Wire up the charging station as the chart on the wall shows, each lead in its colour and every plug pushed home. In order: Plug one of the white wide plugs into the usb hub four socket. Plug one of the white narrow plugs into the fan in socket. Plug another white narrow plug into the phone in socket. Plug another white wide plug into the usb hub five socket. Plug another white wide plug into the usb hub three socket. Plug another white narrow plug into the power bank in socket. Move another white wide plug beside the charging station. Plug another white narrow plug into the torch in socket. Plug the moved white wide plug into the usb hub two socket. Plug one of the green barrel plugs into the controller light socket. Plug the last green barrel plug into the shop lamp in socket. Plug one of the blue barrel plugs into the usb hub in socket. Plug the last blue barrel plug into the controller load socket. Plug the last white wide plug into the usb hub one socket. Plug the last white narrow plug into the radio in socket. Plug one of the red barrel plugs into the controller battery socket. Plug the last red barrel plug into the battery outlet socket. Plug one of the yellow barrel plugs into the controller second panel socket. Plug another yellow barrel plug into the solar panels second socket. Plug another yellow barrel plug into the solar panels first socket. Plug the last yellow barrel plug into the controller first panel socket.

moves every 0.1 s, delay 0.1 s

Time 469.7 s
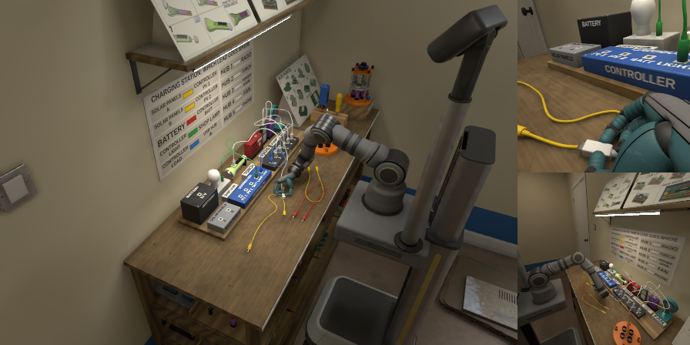C536 R525742543500560420400500500003t515527590i515549591m505536558e559655535

Ri502488494m500500497
R500501500t501512494
hold
R500498500t500509496i498492496m500500498
R500494500i498491496
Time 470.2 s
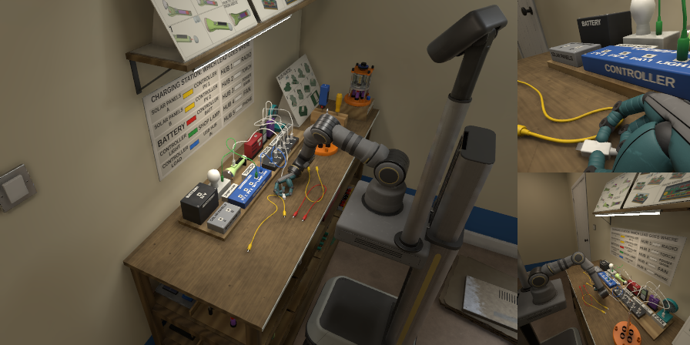C536 R525743543500560420400500500003t515527590i519548591m505537555e559655535

R500487500i498492496m500501498
R500480500t501506498i500493497e501487493
R500471500e502481490
R500465500
R500466500
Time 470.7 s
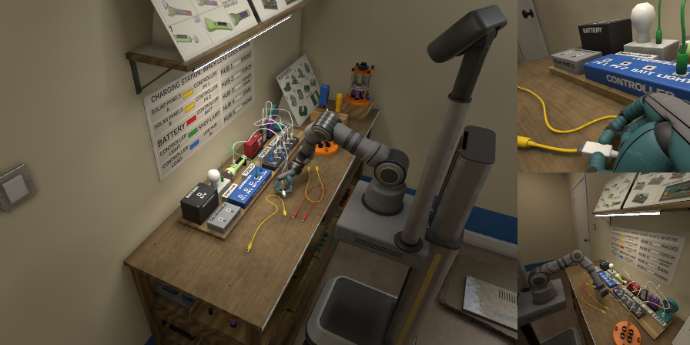C536 R525737543500560420400500500003t514527591i515548592m505538553e560651533

R500472500t501508497i501492496
R500483501t501509496i502491495
Rt501508497i502493496
Rt501507497i501494496
R500499500
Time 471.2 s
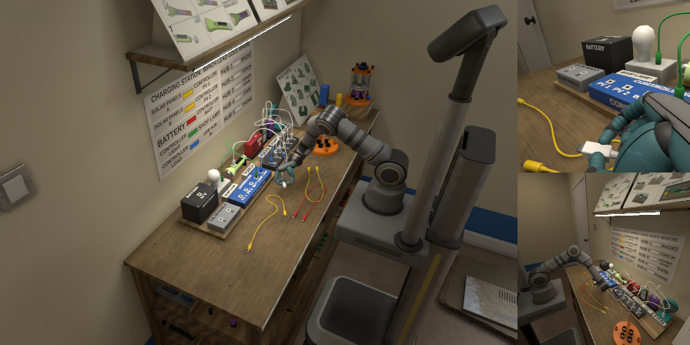C536 R525727543500560420400500500003t514527591i516548592m505538553e562644531

hold
hold
hold
R503505506501500500500
R505511512502500500500
R509522521503500500500
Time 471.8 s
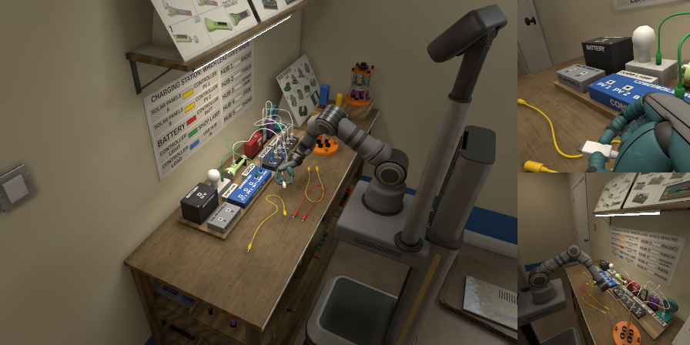C536 R525727543500560420400500500003t514527591i515549592m505538553e562644531

R511529526504500500500
R510533522
R507531514503500500500t501508496i502492496
R503524506t501509496i502491496e497520508
R501516502501500500500t501510495i502490495e497513503
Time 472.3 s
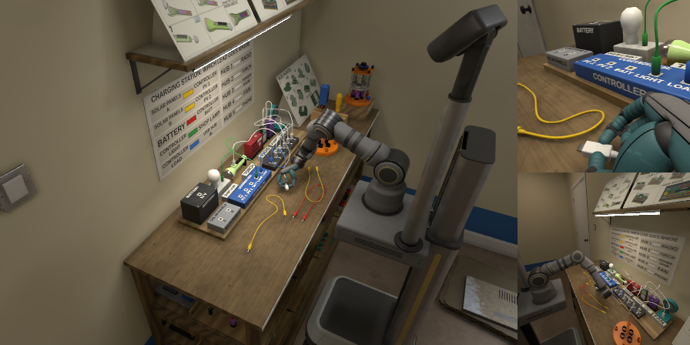C536 R529738552501563423400500499003t514527591i515549592m505538553e562653538

Rt501509496i501491495e497508500
R500503500t501506497i500494496
hold
hold
Ri501494497
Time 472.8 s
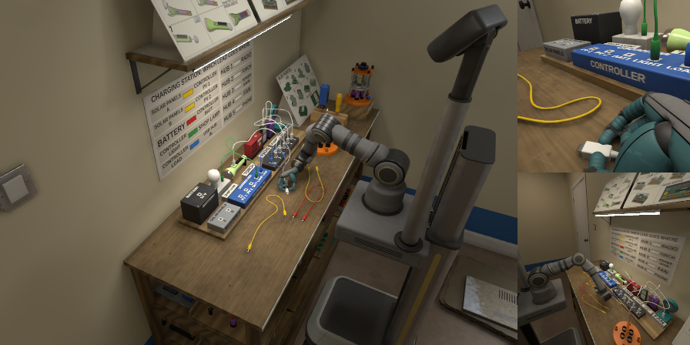C536 R529742552501564423400500499004t514527591i515548592m505538553e561656538

hold
hold
R501499500
hold
hold
hold
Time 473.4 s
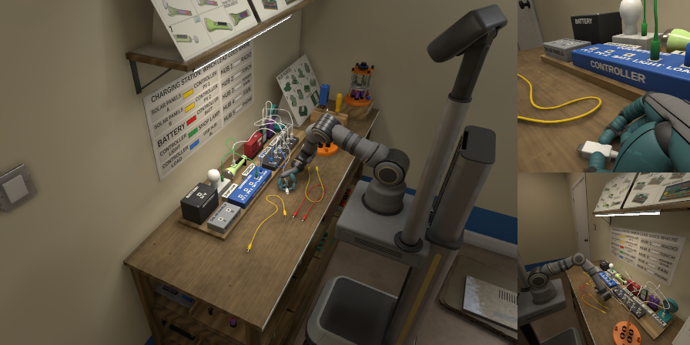C536 R529742552501564423400500499004t515527591i515548592m505538553e561656538

Rt501505498i501495498
Rt500502499i500498499
Rt500499500i500501500
Rt500498500
Rt500498500i500502500
Rt500497500i500503500
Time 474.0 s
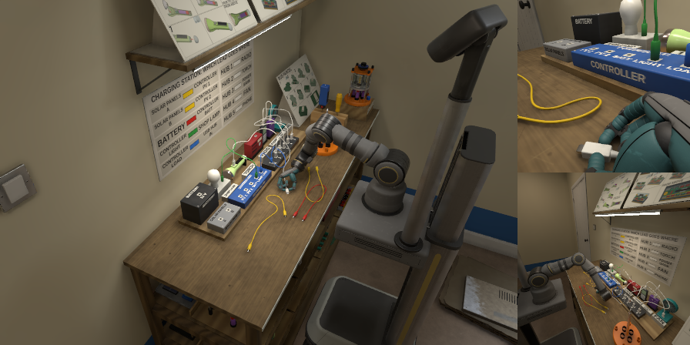C536 R529742552501564423400500499005t514526591i515550592m505538553e561656538

Rt500495500i499507500m500500501
Rt500497500i499505499m500499505
Rt500499500m500500505
Rt500501500m500500505
Rm500500505
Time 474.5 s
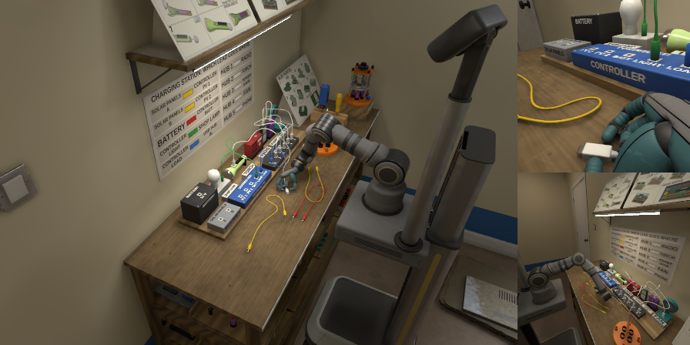C536 R529742552501564423400500499012t514522591i514556592m505537557e561656538

Rt500501500
Rm500499503
R500501500499500500500m500500502
R500503500497500500500m500500502
R500505500496500500500
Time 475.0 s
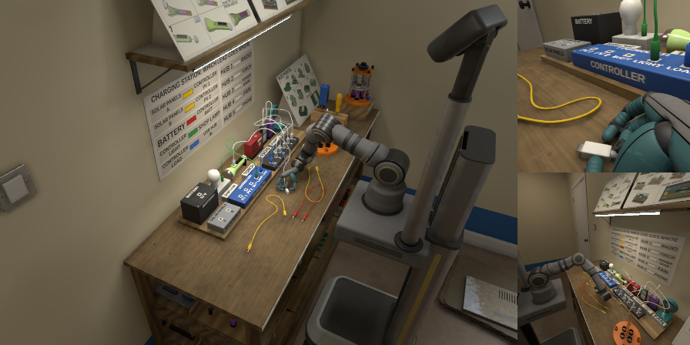C536 R529742552501564423400500499011t514523591i514556591m505536561e561656538

R500506500496500500500m500501502
R500506500497500500500m500501503
hold
hold
Rm500500504
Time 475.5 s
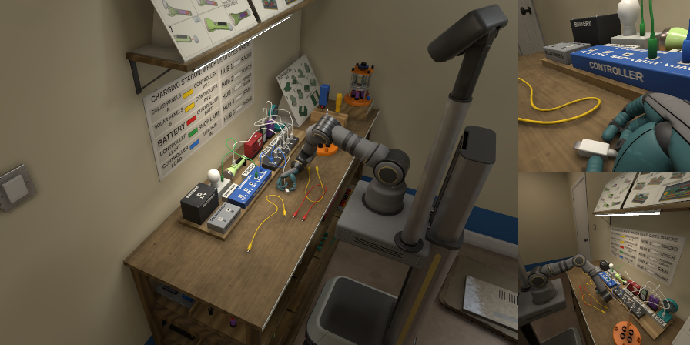C536 R529743553500561421400499499011t515523591i514556591m505536561e561659540

hold
Rm500501505
hold
hold
Rt500505500i501495500m500501502
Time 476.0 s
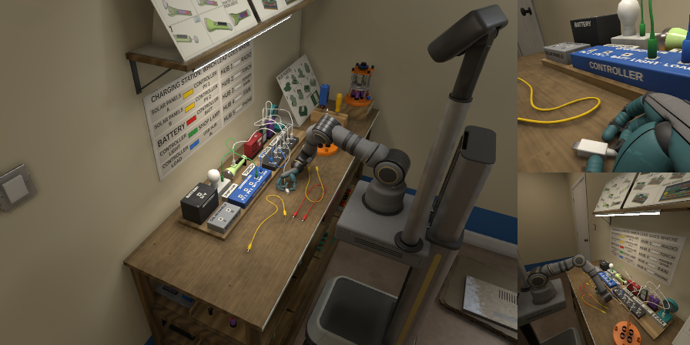C536 R529743553500561421400499499010t515523591i514556591m505536561e561659540

R500504498
Rm500500501
Rt499498500i500495500
Ri500495500
Ri500495500
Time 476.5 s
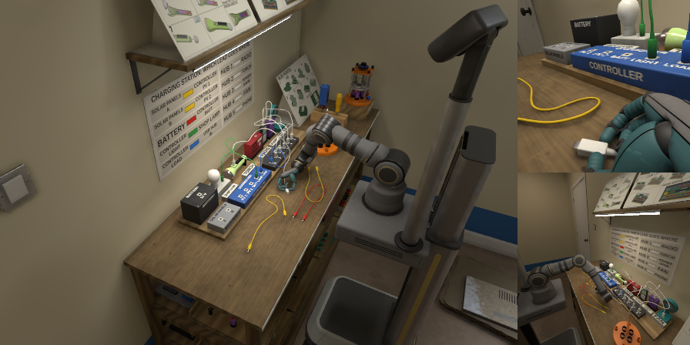C536 R529743553500561421400499499005t515526591i515551592m505536561e561659540

Rt500499500i500499500
Rt500505498i501496497m500501501
Rt501510496i502492495m500501498
Rt501513494i502488493m500500497
hold
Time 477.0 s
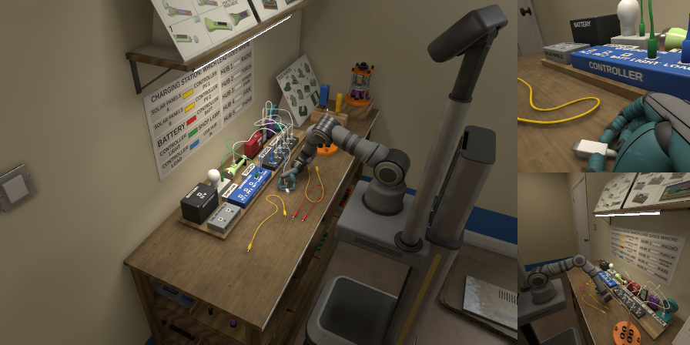C536 R529743553500561421400499499004t515526590i516548591m505537560e561659540

Rt501512494i501488493m500500497
Rt501513494
hold
R501502498m501500497
R501500498
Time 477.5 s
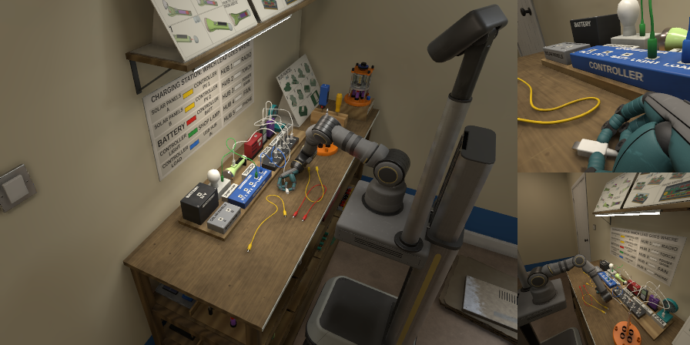C536 R529743552500561421400499499004t515526590i517547592m505537558e561659540

R501495499
R501487499i501487493m500500498
R500477500t502512495i501489494m500500498
R500468500t501508497i500492496m500500498
R500465500t501507497i501493496m500500498
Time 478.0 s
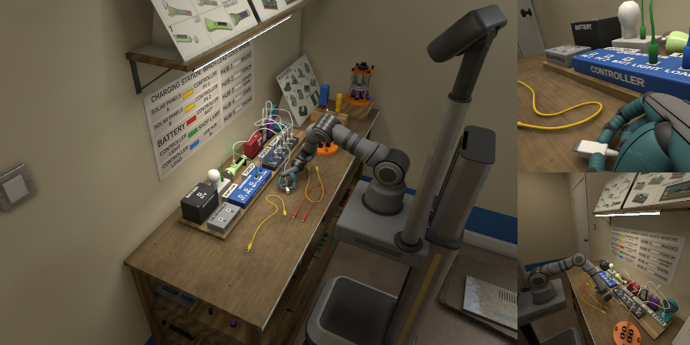C536 R529739552500561420400500500004t514526591i516547592m505538555e562656539

R500468500
R500476500t501508496i502492495
Rt501510496i502491495
Rt501507497i501493496
hold
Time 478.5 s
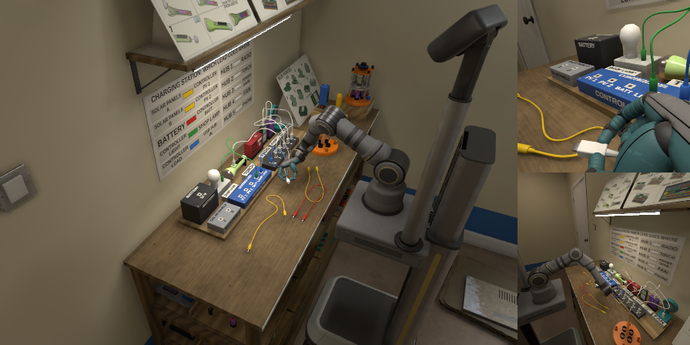C536 R529728552500561420400500499004t514526591i516547592m505538553e564647536

R500499500
hold
R500498500
R501490501e500495495
R501478501e502488492
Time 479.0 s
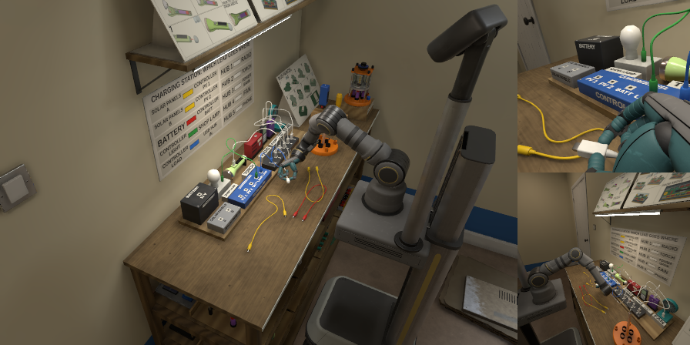C536 R529727552500560420400500499004t514526591i515547592m505538553e564647536

R502465500503497500500
R502456499508494501500t501508497
R504458499512491501500t501509496i502491495
R505465499515490502500t501511495
R506473498517489503500t501512495i502489494
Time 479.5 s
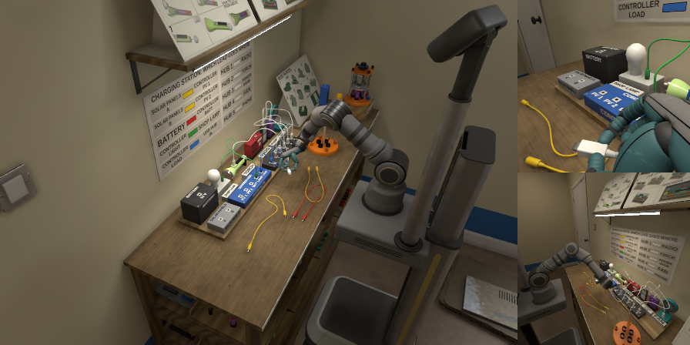C536 R530714552504566425400499494004t514526591i516547592m505538553e566637530

R506477498517488504500t502513494i502488493
R506478498517488504500t502514493i502487492
R506478499517488504500e512480480
R506478499517488505500e514480479
R506478499517488506500
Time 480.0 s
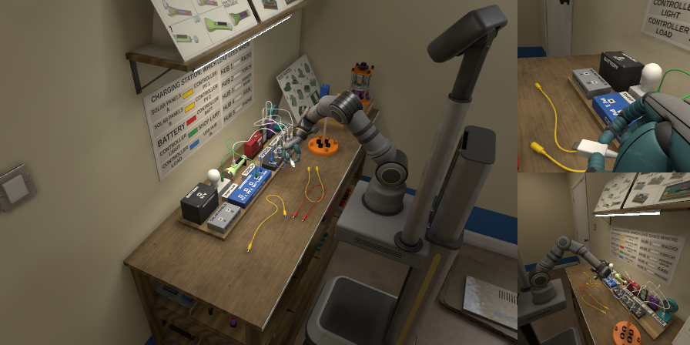C536 R533704552511583445403498478004t515526591i515547592m505538553e572627522

R507479498517488507500
R507479499516488507500
R506480498515489507500t502513494i503488493
R505481499514490506500t501512494
R504484499512492506500t501508496i502492495
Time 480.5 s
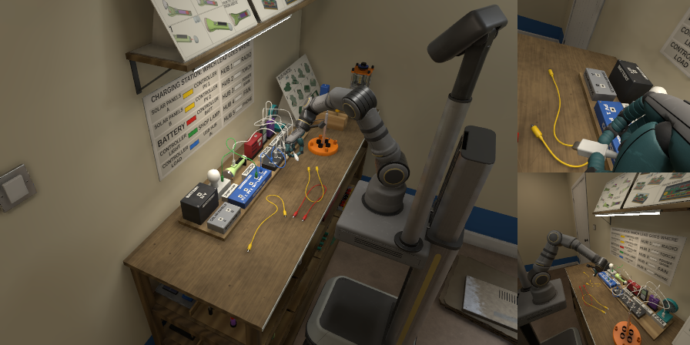C536 R535696552510595469408497461004t515526591i515547592m505538553e580619515

R504488499509493505500t500507497i501493496
R503492500
Ri501493496
hold
hold
